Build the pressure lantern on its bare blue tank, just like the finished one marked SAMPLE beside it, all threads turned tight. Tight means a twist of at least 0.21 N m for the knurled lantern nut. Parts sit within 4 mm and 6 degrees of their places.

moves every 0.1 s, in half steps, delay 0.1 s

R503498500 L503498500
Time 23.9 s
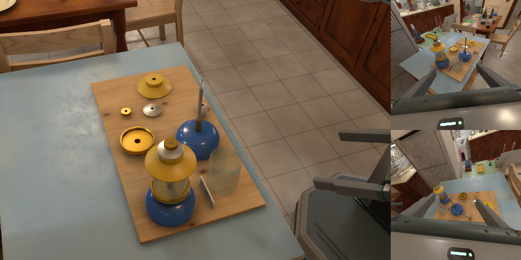C546 R541621504434549443460541582128e584648602 L577656386429551549553493585128e679685335

R500504497
R492512491
R477534481503498500500
R460556467507496501500
R444580455513492500500
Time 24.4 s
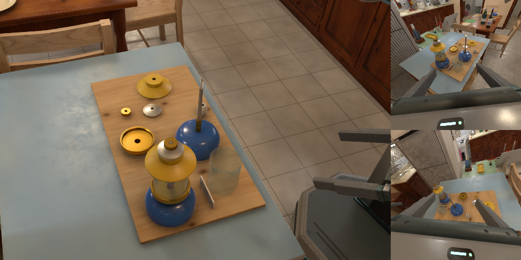C546 R538624502435550443460541582128e583650601 L577656386429551549553493585128e679685335

R433596446516490500500
R428604442518488500500
R425608443520486501500e470530461
R425610443521486500500
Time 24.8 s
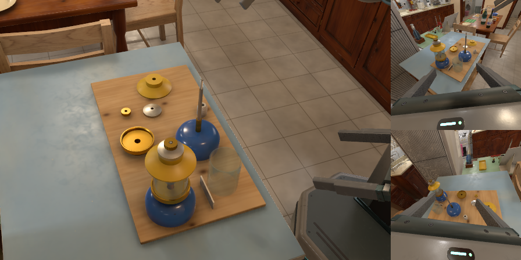C546 R527640494438555444455534583128e581652599 L577656386429551549553493585128e678685335

R425610440521486500496
R424610438521486500500
R424608438523486501500
R424608438521486502500
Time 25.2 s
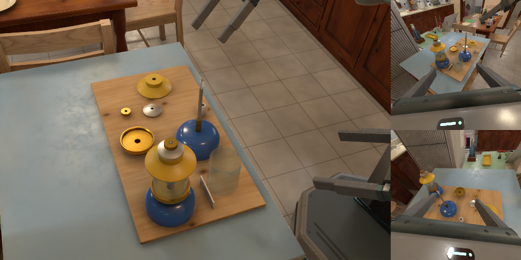C546 R514658484443562446449524582124e574662587 L577656386429551548553493585128e679685335

R425608440521486502497
R425610440521486500500
R425608440521486500500
R425610440521486500500
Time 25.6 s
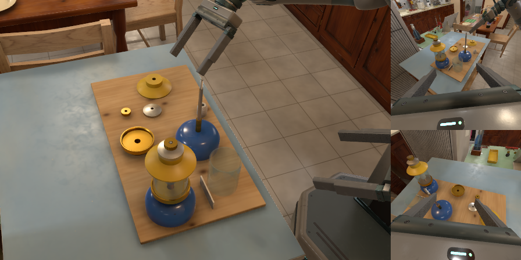C546 R501676475448569450442515580121e568671574 L577656386429551548553493585128e679685335

R427608438523486501500
R427610438523486501500
R428608437521486502500
R429604438517490501500
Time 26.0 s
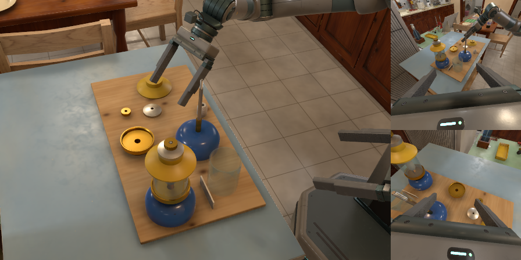C546 R488694465452575454436505577121e563677560 L577656386429551548553493585128e679685334

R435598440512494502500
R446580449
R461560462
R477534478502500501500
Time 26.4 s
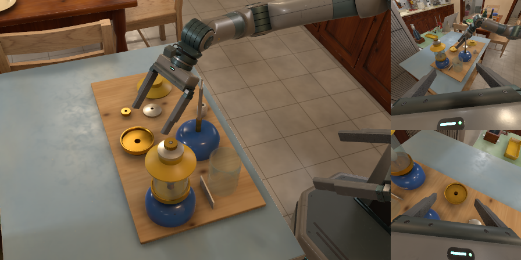C546 R478710456454578458433500574121e561681548 L577656386429551549553493585128e679685334

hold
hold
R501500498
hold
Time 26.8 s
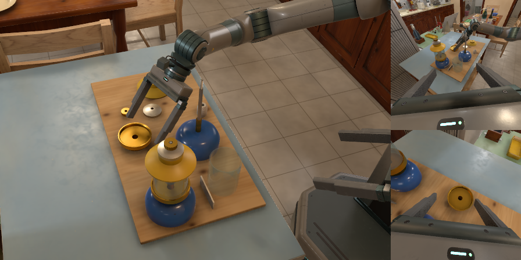C546 R476713454453578458433500574121e561681545 L577656386429551549553493585128e679685334

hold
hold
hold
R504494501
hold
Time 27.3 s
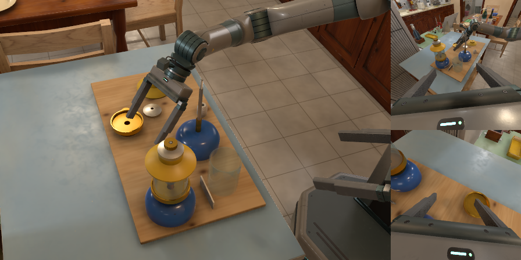C546 R476714454453578458433500574121e561682545 L577656386429551549553493585128e679685334

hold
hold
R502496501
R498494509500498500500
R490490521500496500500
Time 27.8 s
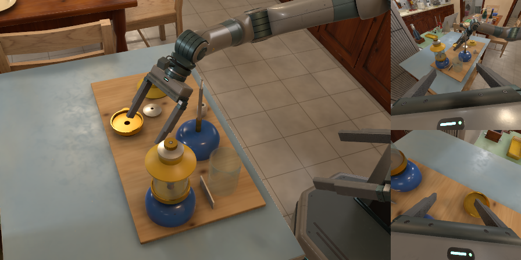C546 R476713454453578458433500574121e561681546 L577656386429551549553493585128e679685335

R478484544500490500500
R469480565500486500500
R459486580499482502500
R459498583499480502500
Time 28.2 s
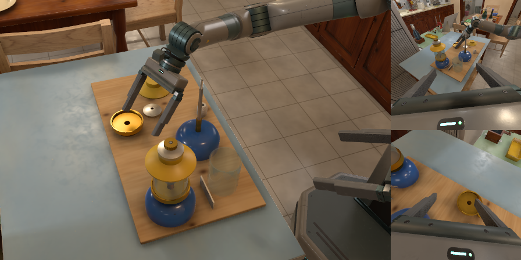C546 R471711463456578455428500569121e561678551 L577656386429551549553493585128e679685335

R465508567500484500500
R475512545500490500500
R486510522
R495504509500498500500
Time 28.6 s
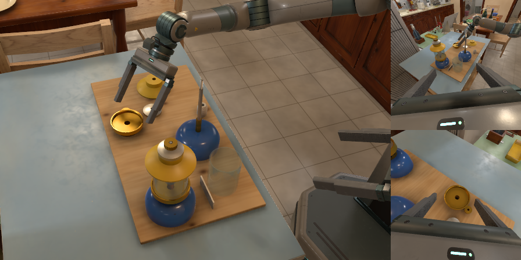C546 R466713472460578451423500564121e561676554 L577656386429551549553493585128e679685335

hold
hold
hold
R498508496
R492520488
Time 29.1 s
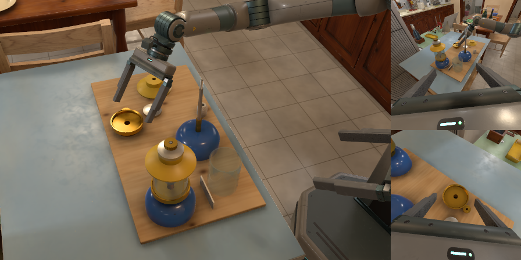C546 R466714472460578451423500563121e561676554 L577656386429551549553493585128e679685335

R482538477
R478548471
R479546469
R485534477
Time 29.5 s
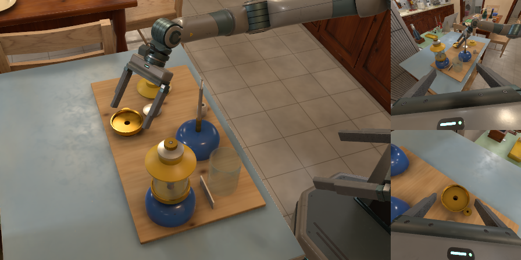C546 R463720469461578451423501563121e560678548 L577656386429551549553493585128e679685335

R493518486
hold
hold
R503498500500500500464
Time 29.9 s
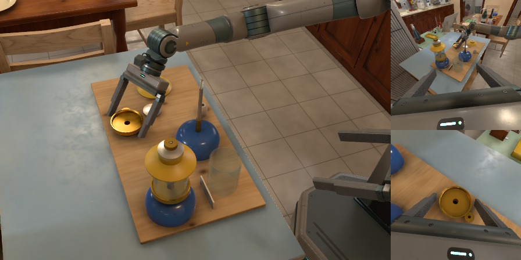C546 R461723467460578451423500563121e559679545 L577656386429551549553493585128e679685335

hold
hold
hold
hold
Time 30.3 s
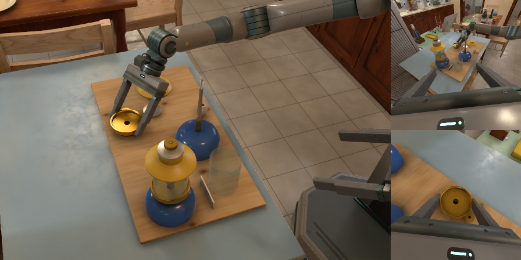C546 R461723466460578451423500563096e559679545 L577656386429551549553493585128e679685334

hold
R503488500
R503478500
R507460498
R513444497499502502500
R525420495499506502500
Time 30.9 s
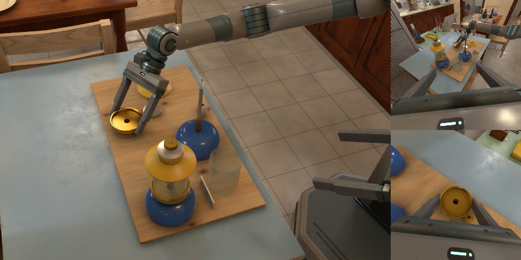C546 R461719466460578451423500564096e559677546 L577656386429551549553493585128e679685334

R538400492499510502500
R552384488500516500500e495478519
R561380486500518500500
R567378483500518500500
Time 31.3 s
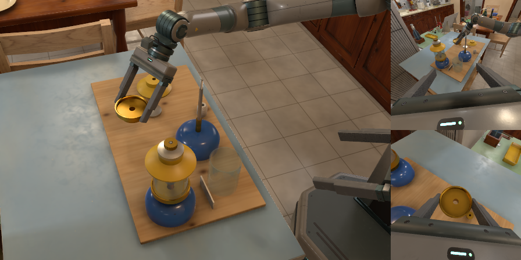C546 R468703465456578455428500569096e558674551 L577656386429551549553493585128e679685334

R569378483500518500500
R572378482500520500500
R572378482500520500500
R572378482500520500500
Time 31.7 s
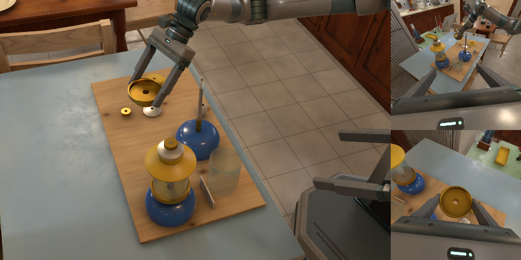C546 R479684462451577460436500577096e557668551 L577656386429551549553493585128e679685334

R574380484500520500500
R578384482500520500500
R584390481500520500500
R595406478500522500500e478454458
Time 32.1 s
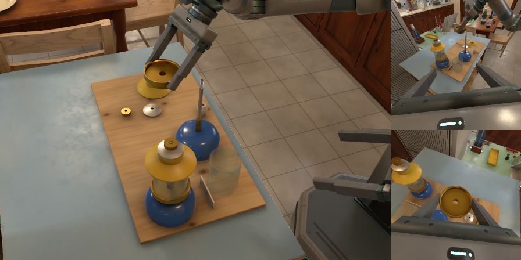C546 R493663459446577466446500584096e553661547 L577656386429551549553493585128e679685334

R603424477500522500500e479440472
R606456477500518500500e483436489
R600482480500514500500e487442500
R581504484500508497500e493460505
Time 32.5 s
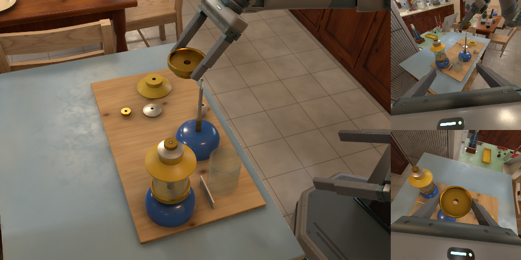C546 R507656455443577472455499589096e550652544 L577656386429551549553493585128e679685334

R559512489e496474505
R535512493e499488502
Re499492502
hold
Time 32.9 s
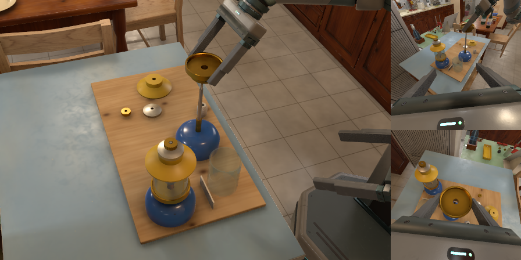C546 R514658454443578472456500590096e550649545 L577656386429551549553493585128e679685334

hold
hold
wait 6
R498502499
R493510496
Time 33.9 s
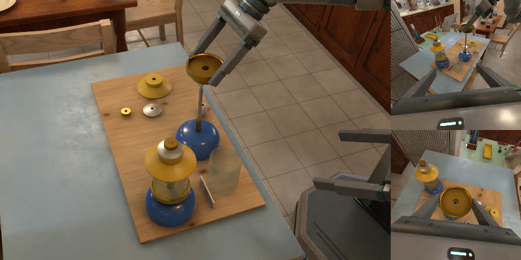C546 R514659454444578472456500590096e550648546 L577656386429551549553493585128e679685334

R493522496
R496536499
R499554502
R502570501
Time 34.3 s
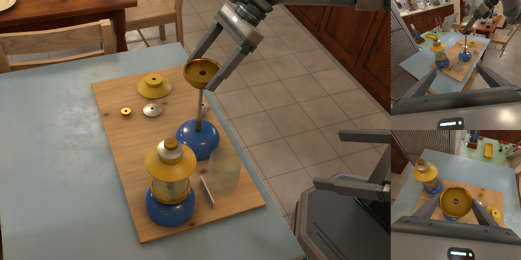C546 R513664453444578472456500590096e551651547 L577656386429551549553493585128e679685334

R503582500
R503590500
R503592500
R504592501
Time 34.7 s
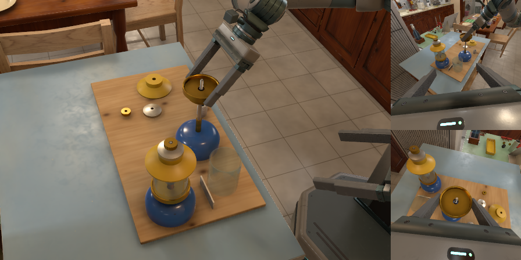C546 R512681453444578472456500590096e553659550 L577656386429551549553493585128e679685334

R504588501
R503582503
R503564503
R503544500
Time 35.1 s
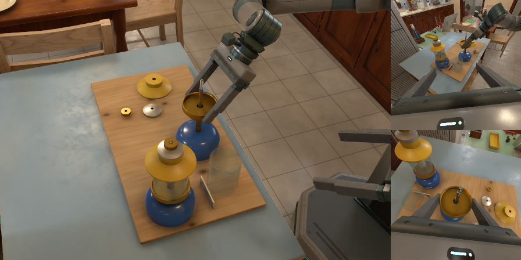C546 R512693453444578472456500590096e556666553 L577656386429551549553493585128e679685334

R503528500
R503516500
hold
hold
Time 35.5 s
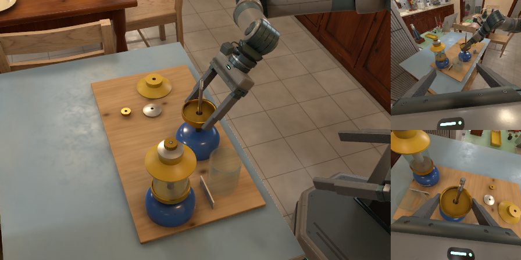C546 R512697453444578472456500590096e557668553 L577656386429551549553493585128e679685334

hold
hold
R503510500
R503524500
R503542500
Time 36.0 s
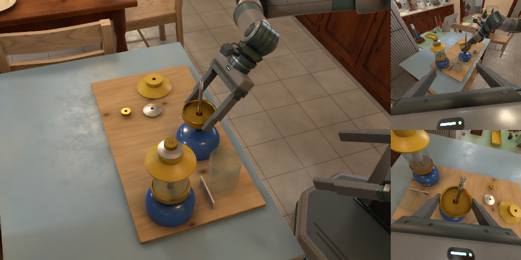C546 R513699453444578472456500590096e557669553 L577656386429551549553493585128e679685334

R503550500
R502546501
R503534503
R503518500
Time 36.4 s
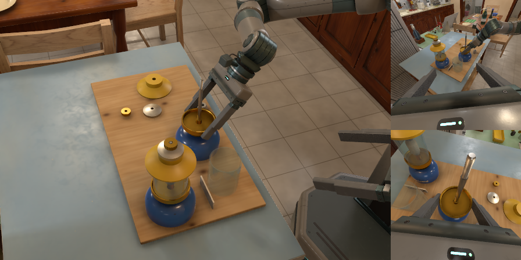C546 R512707453444578472456500590096e559672554 L577656386429551549553493585128e679685334

hold
R503500500
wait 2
R503498500500500500519
hold
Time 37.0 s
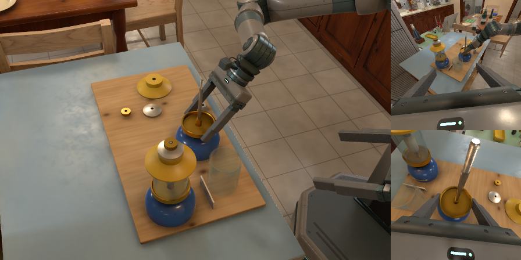C546 R513708453444578472456500590096e559673554 L577656386429551549553493585128e679685334

hold
hold
R506492502
R513482506
R524466512
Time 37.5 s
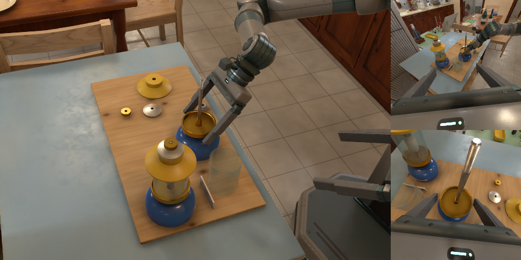C546 R513708453444578472456500590115e559673555 L577656386429551549553493585128e679685334

R537450518
R542444522
R539452525e496474515
R533468541501506498489
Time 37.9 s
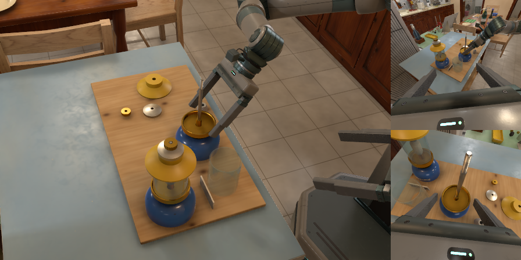C546 R518700456443578472456500590115e559669557 L577656386429551549553493585128e679685334

R531482565503512497500
R532502592502518494463
R530524617502522494500
R524544624504522493480
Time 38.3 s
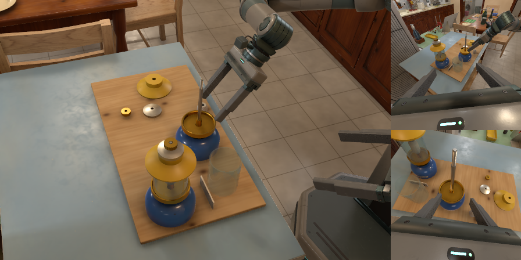C546 R523698466443579477462500593066e562666566 L577656386429551549553493585128e678685334

R517562616504522493500
R508564593502518494500
R503556562
R499538536
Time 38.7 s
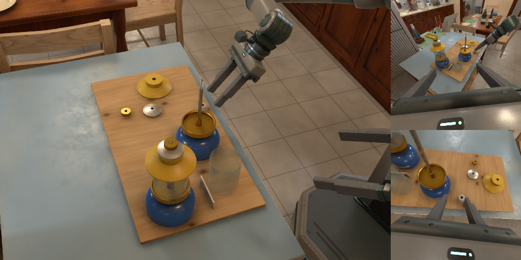C546 R525708484444581484473500596054e569665580 L577656386429551549553493585128e679685334

hold
hold
hold
hold
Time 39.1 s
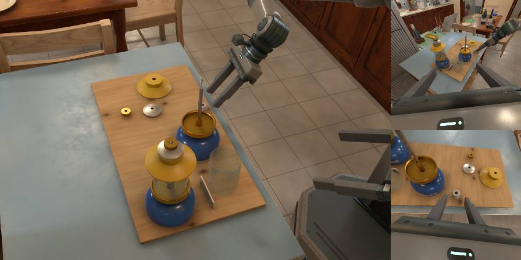C546 R525712487444581485474500597054e570665582 L577656386429551549553493585128e678685334

R497506500
R491516498
R478534495
R470548493e499518486
R464554490e497520482
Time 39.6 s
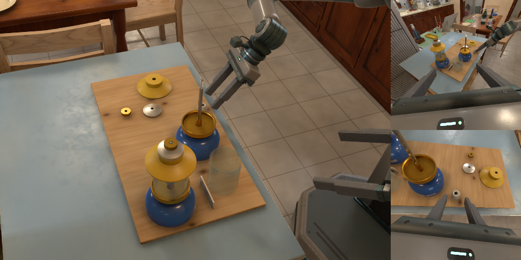C546 R523715487444581485474500597054e571667581 L577656386429551549553493585128e678685334

R466554490
R472542492
R481528495
R490512497
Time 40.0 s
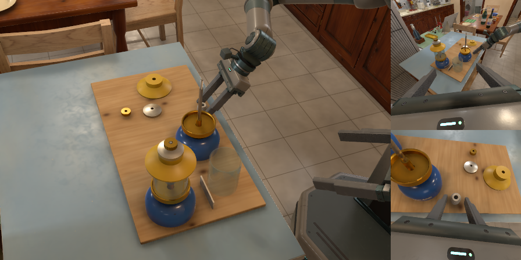C546 R517724486444582485474500597054e571669579 L577656386429551549553493585128e679685334

hold
R501500498
R503498500500500500476
R503498500
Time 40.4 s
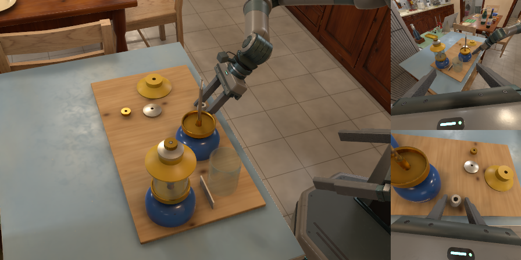C546 R516725485444581485474500597054e571670579 L577656386429551549553493585128e679685334

hold
hold
R503498500500500500497
hold
R503498500500500500496
R503498500500500500509
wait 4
R501486498
R501474498
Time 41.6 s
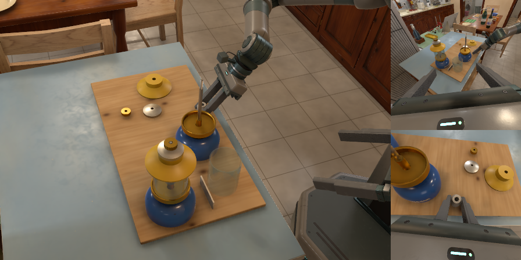C546 R516725485444582485474500597031e570670579 L577656386429551549553493585128e679685334

R501450496
R502428491500498500500
R503400481500496500500
R502380473502492501500
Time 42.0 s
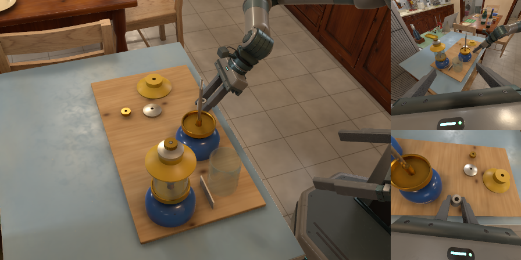C546 R516717484444582485474500597031e569667578 L577656386429551549553493585128e679685334

R501364464502490501500
R502360460500490500500e459456455
R502356457500490500500
R503356456500488500500
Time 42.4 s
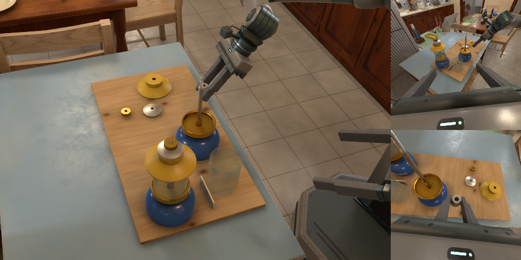C546 R516696479445581482469500595031e563660572 L577656386429551549553493585128e679685334

R503356453500488500500
R502360452500488500500
R499368442500488500500
R495382431500488500500e457440417
